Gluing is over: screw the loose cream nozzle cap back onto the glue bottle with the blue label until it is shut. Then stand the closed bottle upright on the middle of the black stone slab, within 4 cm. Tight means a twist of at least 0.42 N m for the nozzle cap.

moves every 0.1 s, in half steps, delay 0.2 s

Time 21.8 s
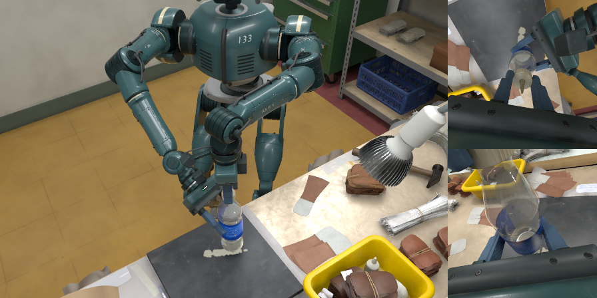C543 R497714405564549441432500427059e429645491 L496686406501600501501499600031e546638461

hold
hold
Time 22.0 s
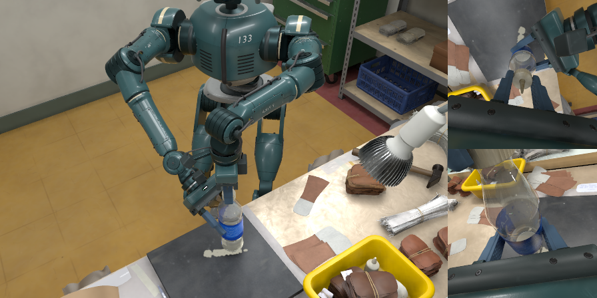C543 R497714405564549441432500427059e429645490 L497686406501600501501499600031e546638461

L500504500502546501500
L500504502502592501500
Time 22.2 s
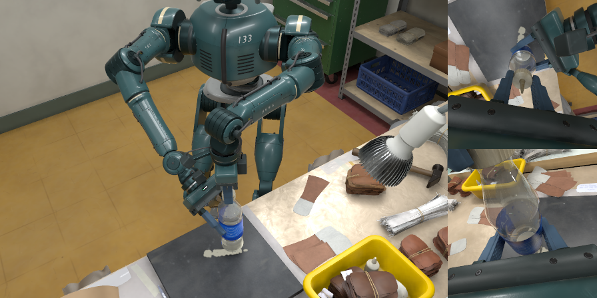C543 R497714405564549441432500427059e429645490 L497686406502600501501499600031e546638461

L500504502502606501500
L500504502502606501500e498504499
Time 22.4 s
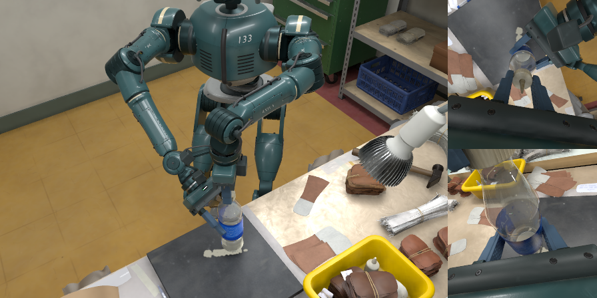C543 R497714405564549441432500427059e429645490 L497686406501600501525499597031e546638461

L500506500502608501500
L500504500502608501500
